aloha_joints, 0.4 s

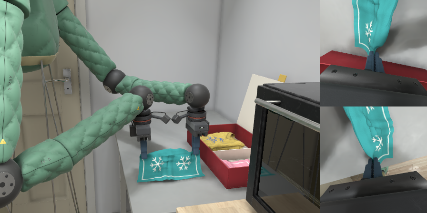R joints -9 23 -28 125 12 -104 46, 439 -160 70, 5 -4 -100, -17 -98 3, 4. L joints 37 8 -68 88 37 -94 -119, 631 -177 71, 0 -3 -100, 10 99 -3, 3. Torso joints 938. Base. Camera 199 -1071 506, 30 92 -26, 95 -31 1
[0.641, 0.132, -1.184, 1.536, 0.644, -1.641, -2.077, 0.03, -0.157, 0.398, -0.489, 2.185, 0.214, -1.817, 0.797, 0.03, 0.938, 0.000, 0.000, 0.000]

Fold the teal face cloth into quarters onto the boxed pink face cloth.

[0.649, 0.101, -1.157, 1.557, 0.656, -1.674, -2.065, 0.03, -0.173, 0.447, -0.480, 2.269, 0.207, -1.859, 0.783, 0.03, 0.938, 0.000, 0.000, 0.000]
